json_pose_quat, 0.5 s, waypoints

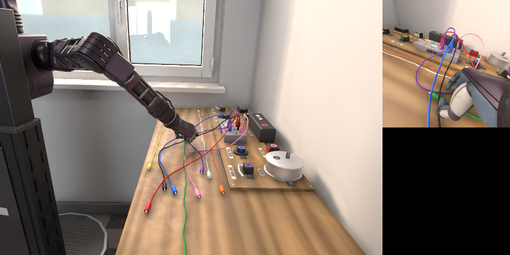R 107 -617 22, 44 5 -90, 12 -99 0, 11, tips 15 22 91, 15 56 92, 5 37 63, -8 34 56, -18 33 50. Base. Camera -790 -745 420, 93 11 -36, 14 -99 3
{"arm": {"position": [0.107, -0.617, 0.022], "rotation": [0.014, -0.972, -0.058, -0.227], "gripper": 0.011, "thumb": [0.015, 0.022, 0.091], "index": [0.015, 0.056, 0.092], "middle": [0.005, 0.037, 0.063], "ring": [-0.008, 0.034, 0.056], "little": [-0.018, 0.033, 0.050]}, "base": [0.000, 0.000, 0.000]}

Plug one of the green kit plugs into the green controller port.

{"arm": {"position": [0.123, -0.625, -0.002], "rotation": [0.013, -0.973, -0.052, -0.226], "gripper": 0.012, "index": [0.014, 0.057, 0.091], "middle": [0.005, 0.036, 0.063], "ring": [-0.008, 0.034, 0.055], "little": [-0.017, 0.033, 0.050]}}
